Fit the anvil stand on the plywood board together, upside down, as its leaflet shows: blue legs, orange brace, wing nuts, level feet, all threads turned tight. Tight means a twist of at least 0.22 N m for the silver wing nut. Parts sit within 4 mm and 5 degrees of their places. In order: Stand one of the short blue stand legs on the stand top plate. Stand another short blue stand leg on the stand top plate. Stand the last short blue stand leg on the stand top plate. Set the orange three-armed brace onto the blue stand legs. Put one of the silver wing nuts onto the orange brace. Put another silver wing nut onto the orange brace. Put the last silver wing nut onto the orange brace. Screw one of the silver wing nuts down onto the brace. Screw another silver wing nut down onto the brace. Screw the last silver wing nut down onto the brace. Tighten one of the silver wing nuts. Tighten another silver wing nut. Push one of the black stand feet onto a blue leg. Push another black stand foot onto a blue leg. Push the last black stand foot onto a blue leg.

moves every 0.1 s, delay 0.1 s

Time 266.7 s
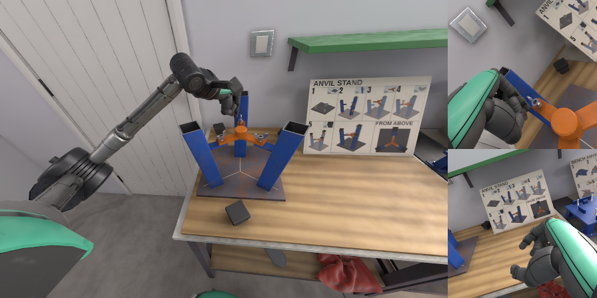C541 R615557257437557552556488582018t515524624i515570625m506544574r490540566l479539559e586595175 L504562361516596522445527421000t521456580i517454624m506457575r490460567l477461560e414563302 E521532

L503506507
L506502512
L511500511
L516500506
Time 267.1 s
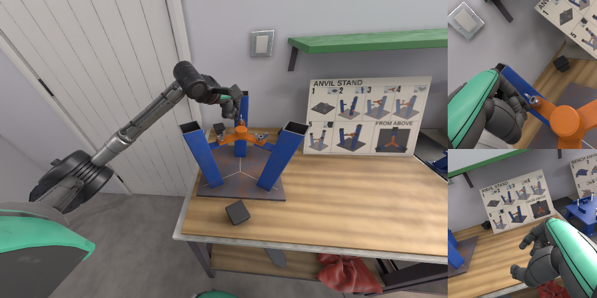C541 R615557257437557552556488582018t515524624i515570625m506544574r490540566l479539559e586595175 L505565364516596522445527421000t521456580i517454624m506457575r490460567l477461560e415564302 E521532

L518499497
L517500488i500498501
L511500480i500498501
L504500475
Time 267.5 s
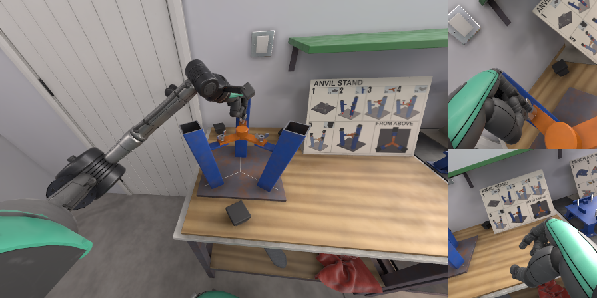C541 R615557257437558552556488582018t515524624i515570625m506544574r490540566l479539559e587595175 L512565363516596522445527421000t521456580i517449625m506457575r490460567l477461560e421565304 E521532

L493500479
L485499487i500504499
L480499499
L480500509500500500500i500503499
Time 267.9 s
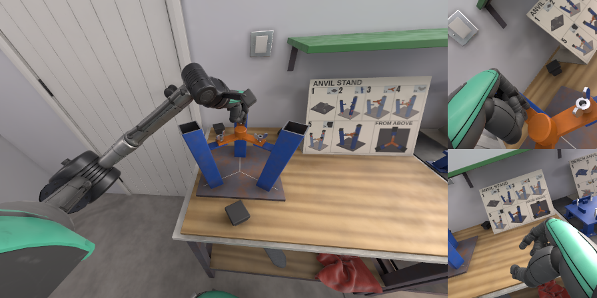C541 R615557257437557552556488582018t515524624i515570625m506544574r490540566l479539559e586595175 L508565356516596522445528421000t521456580i517451625m506457575r490460567l477461560e414566302 E521532

L486500518i500502499
L494500523
L505500521
L513501515i500499501
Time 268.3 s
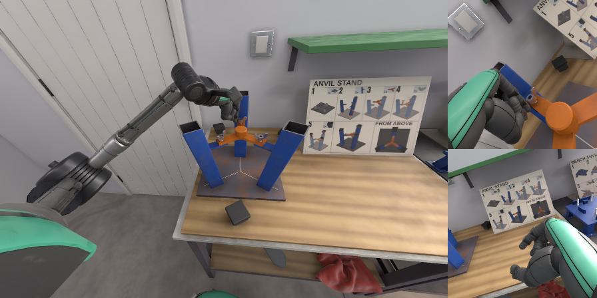C541 R615557257437557552556488582018t515524624i515570625m506544574r490540566l479539559e587595176 L504565363516596522445527421000t521456580i518457622m506457575r490460567l477461560e415565303 E521532

L518501504i499497501
L520501494i499496502
L517501484i499495502
R501500499 L512501477i499497501
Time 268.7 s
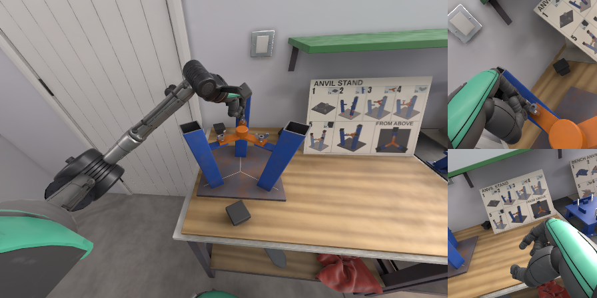C541 R615557257437558552556488582018t515524624i515570625m506544574r490540566l479539559e587595175 L511565364516596523445528421000t521456580i517453624m506457575r490460567l477461560e421566304 E521532

L502500476i499500500e492499496
L491500479i500501500
L482499490i500501500
L479500502
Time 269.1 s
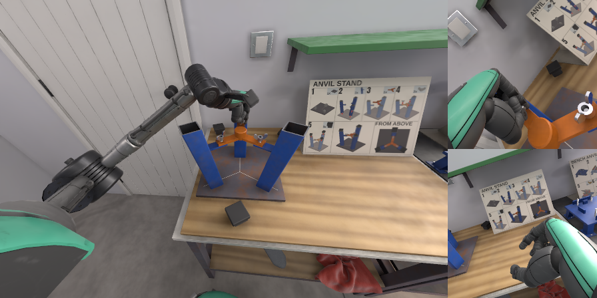C541 R615558257437557552556488582018t515524624i515570625m506544574r490540566l479539559e586595175 L510566356516596523445528421000t521456580i516447626m506457575r490460567l477461560e415566302 E521532

L482500513
L487500519i500504499
L497500522
L507500521
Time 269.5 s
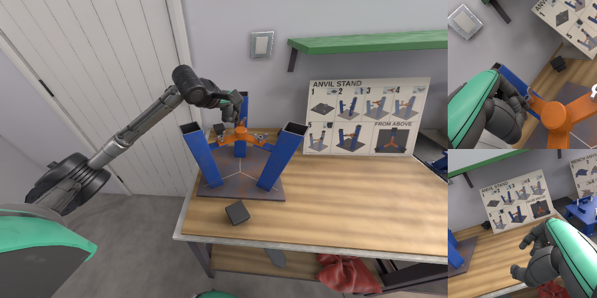C541 R615558257437557552556488582018t515524624i515570625m506544574r490540566l479539559e586595176 L504566360516596522445528421000t521456580i517454624m506457575r490460567l477461560e412565301 E521532

L516501512
L519501501
L519500490i499496502
L516500483i499495502
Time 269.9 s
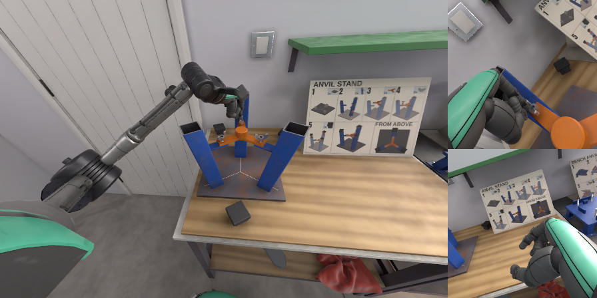C541 R615558257437557552556488582018t515524624i515570625m506544574r490540566l479539559e586595175 L509566365516596522445527421000t521456580i518454624m506457575r490460567l477461560e420566304 E521532

L508501477
L499501476
L488499483i500502499
L482499493i500503499
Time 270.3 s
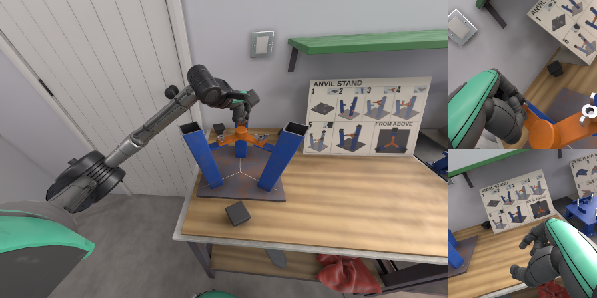C541 R615558257437557552556488582018t515524624i515570625m506544574r490540566l479539559e586595175 L511566357516596523445528421000t521456580i516447626m506457575r490460567l477461560e417567303 E521532

L480500505
L482500514i501504499
L489500521i501504499
L499500523i500504499
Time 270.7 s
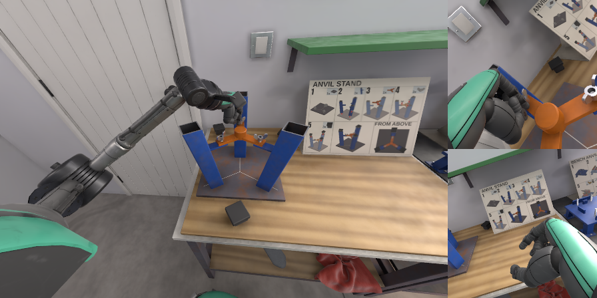C541 R615558257437557552556488582018t515524624i515570625m506544574r490540566l479539559e586595176 L505566359516596522445528421000t521456580i517451625m506457575r490460567l477461560e413566301 E521532

L509500518i500502499
L516501509i499499500
L520501498i499495502
L520501489i499493503
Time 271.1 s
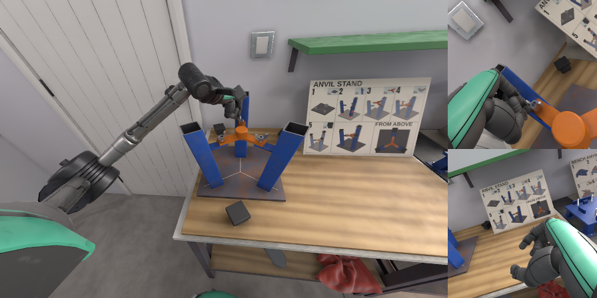C541 R615558257437557552556488582018t515524624i515570625m506544574r490540566l479539559e586595175 L507566366516596522445527421000t521456580i518459622m506457575r490460567l477461560e418566303 E521532

L514501481i499494502e504500502
L507501475
L496500478
L486499484
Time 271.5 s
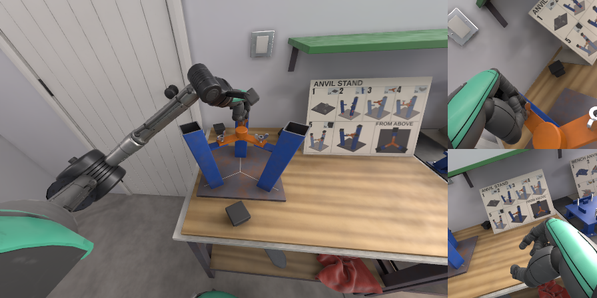C541 R615558257437557552556488582018t515524624i515570625m506544574r490540566l479539559e586595175 L512567358516596523445528421000t521456580i517451625m506457575r490460567l477461560e418566303 E521532

L480499496i500499500
L480500508
L485500518i499498501
L492500522
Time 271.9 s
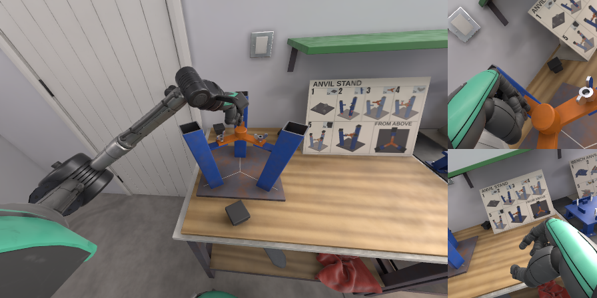C541 R615558257437557552556488582018t515524624i515570625m506544574r490540566l479539559e586595176 L506567357516596523445528421000t521456580i518455624m506457575r490460567l477461560e413566301 E521532

L503501520
L512500515i499496501
L516500507i499495502
L516500499i499495502
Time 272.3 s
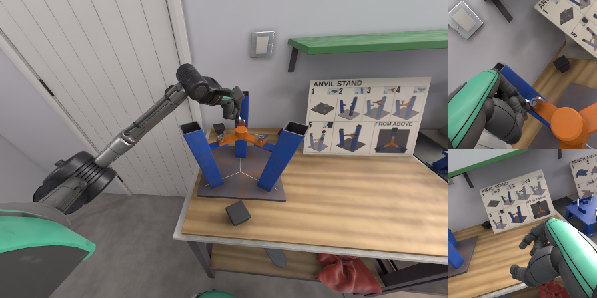C541 R615558257437557552556488582018t515524624i515570625m506544574r490540566l479539559e587595176 L507566365516596522445527421000t521456580i518458622m506457575r490460567l477461560e418565304 E521532

L514501493
L512501491i499494502
L510500491i499494502
hold
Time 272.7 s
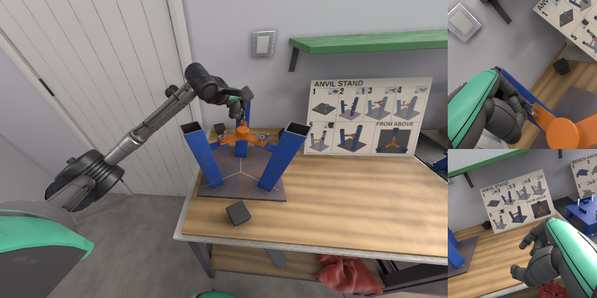C541 R615557257437558552556488582018t515524624i515570625m506544574r490540566l479539559e587595175 L510566364515596523446528421000t521456580i517453624m506457575r490460567l477461560e420566304 E521532

L509501494
hold
hold
L506501496i500499500
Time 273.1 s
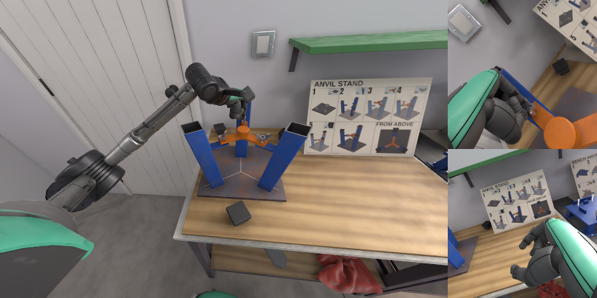C541 R615557257437558552556488582018t515524624i515570625m506544574r490540566l479539559e587595175 L510566364516596523446528421000t521456580i517449625m506457575r490460567l477461560e420566304 E521532

L504500498
L502496499
L500490500i500502500
L501482495500503500500i500501500
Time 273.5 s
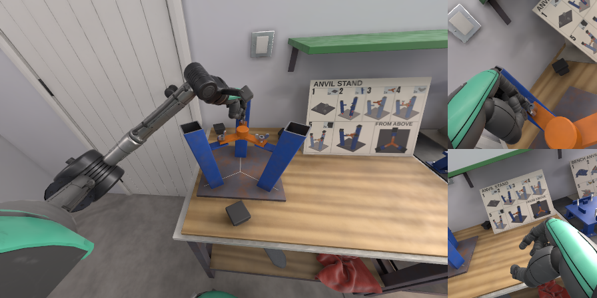C541 R615558257437558552556488582018t515524624i515570625m506544574r490540566l479539559e587595175 L509566364516596522445527421000t521456580i517450625m506457575r490460567l477461560e419566304 E521532

L505478487499505499500i500502499
L512479474499508499500i500501500
L517483465500511500500
L519489460500512500500i500501500
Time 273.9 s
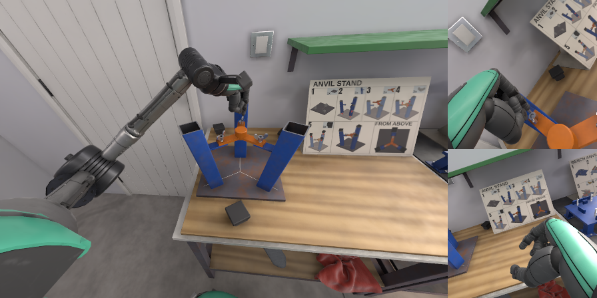C541 R615558257437557552556488582018t515524624i515570625m506544574r490540566l479539559e586595175 L511558359518596521440527425000t521456580i517452624m506457575r490460567l477461560e420563305 E521532

L519496460500512500500i500501500
L515503467501510500500
L510508477501507500500e499502499
L505508488
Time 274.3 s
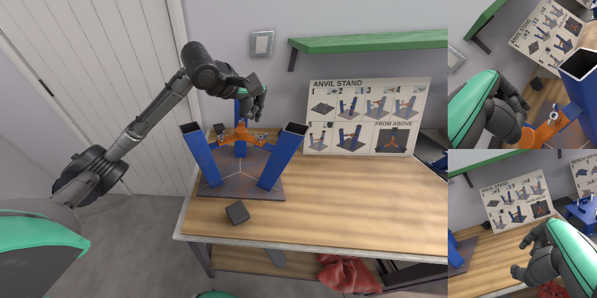C541 R615558257437557552556488582018t515524624i515570625m506544574r490540566l479539559e586595175 L519556343521596519428528436000t521456580i517453624m506457575r490460567l477461560e422564306 E521532

L501507495
L500504499
hold
hold
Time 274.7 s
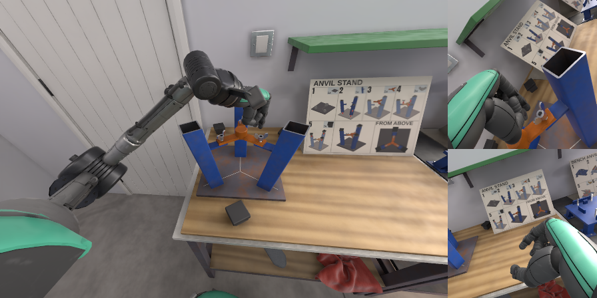C541 R615557257437557552556488582018t515524624i515570625m506544574r490540566l479539559e586595175 L520559339521596518427528438000t521456580i517453624m506457575r490460567l477461560e421565305 E521532

L499507500
L498514501
L498514501
L500510500
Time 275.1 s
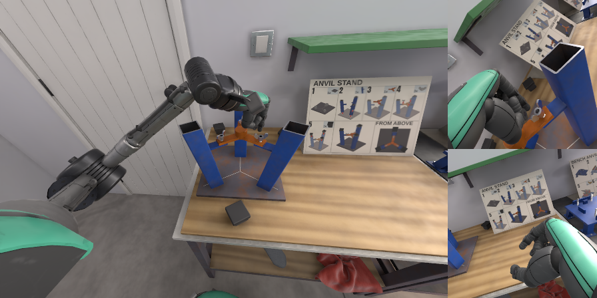C541 R615557257437557552556488582018t515524624i515570625m506544574r490540566l479539559e586595175 L520562340521596518427528438000t521456580i517453624m506457575r490460567l477461560e420566304 E521532

L505506497
L510502494
L512500488
L509500483
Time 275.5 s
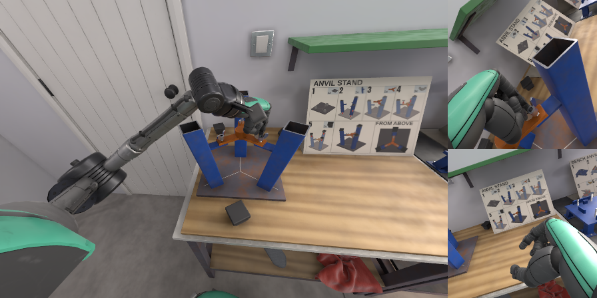C541 R615557257437557552556488582018t515524624i515570625m506544574r490540566l479539559e587595175 L522565339522596518427528438000t521456580i517453624m506457575r490460567l477461560e421568304 E521532

L500499479
L491499479
L484500488
L481500500i500503499
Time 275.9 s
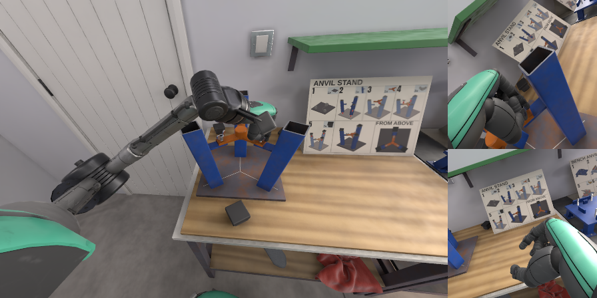C541 R615557257437557552556488582018t515524624i515570625m506544574r490540566l479539559e586595175 L522565330522596518427528438000t521456580i517451625m506457575r490460567l477461560e418568302 E521532

L483499511
L487500518
L495500522500500501500
L505500522i500499500
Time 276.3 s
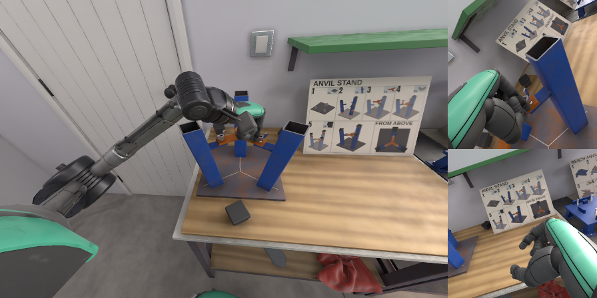C541 R615557257437557552556488582018t515524624i515570625m506544574r490540566l479539559e586595175 L516565334522596518427528438000t521456580i518454624m506457575r490460567l477461560e414568301 E521532

L514499515
L519500505i500498501
L519500494i499494502
L516500484
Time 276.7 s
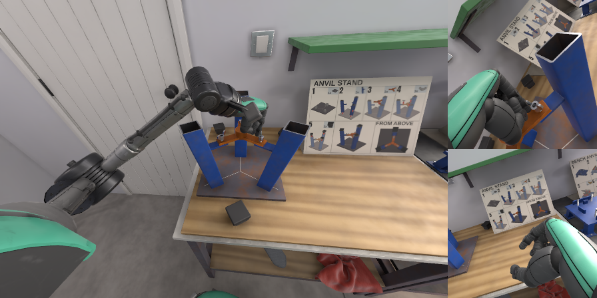C541 R615557257437557552556488582018t515524624i515570625m506544574r490540566l479539559e587595175 L520565340521596518426527438000t521457581i518457623m506457575r490460567l477461560e420568303 E521532

L508500478i499497501
L499500476i499497501
L489500481
L482500489i500501500
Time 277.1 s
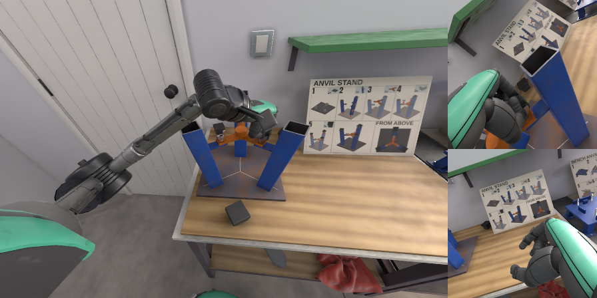C541 R615557256437557552556488582018t515524624i515570625m506544574r490540566l479539559e586595175 L524565333521596518426528438000t521456580i517450625m506457575r490460567l477461560e422569304 E521532

L480500501
L482500512i500503499
L489500520i500503499
L497500524i500502499
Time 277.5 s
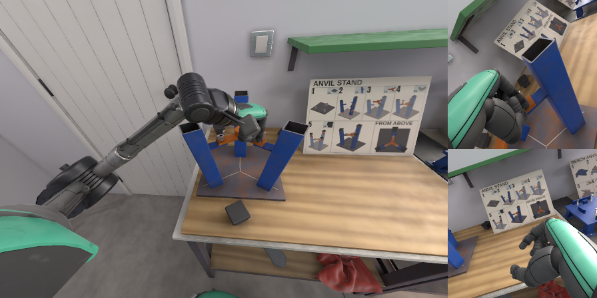C541 R615557257437557552556488582018t515524624i515570625m506544574r490540566l479539559e586595176 L516566333521596518426528438000t521456580i517451625m506457575r490460567l477461560e414568301 E521532

L508500521
L517500514i500499500
L520500502i499497501
L518501490i499496502
